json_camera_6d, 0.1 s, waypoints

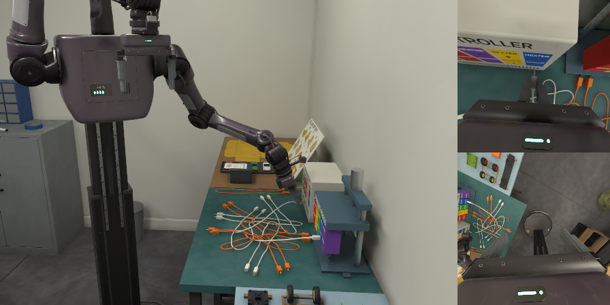R -199 -165 927, -1 96 29, -89 13 -44, 110. L 277 189 1505, 45 86 23, -7 29 -95, 11. Base. Camera 706, 0 -96 -29
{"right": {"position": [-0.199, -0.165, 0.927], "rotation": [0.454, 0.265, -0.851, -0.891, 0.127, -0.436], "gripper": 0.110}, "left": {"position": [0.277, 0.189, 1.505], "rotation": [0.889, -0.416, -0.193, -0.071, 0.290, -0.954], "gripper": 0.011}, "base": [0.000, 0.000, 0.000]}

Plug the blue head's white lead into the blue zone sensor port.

{"right": {"position": [-0.199, -0.166, 0.927], "rotation": [0.454, 0.264, -0.851, -0.891, 0.128, -0.436], "gripper": 0.110}, "left": {"position": [0.287, 0.189, 1.505], "rotation": [0.889, -0.415, -0.193, -0.071, 0.292, -0.954], "gripper": 0.000}, "base": [0.000, 0.000, 0.000]}
